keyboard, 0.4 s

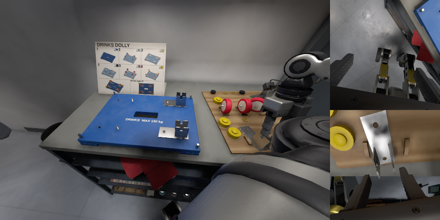R 368 304 232, 5 97 -26, 98 0 18, 52. L -327 149 80, 0 100 0, 83 0 56, 110. Base. Head -34 42. Camera 1257, 0 67 74, 100 0 0

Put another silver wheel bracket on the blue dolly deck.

R> f37
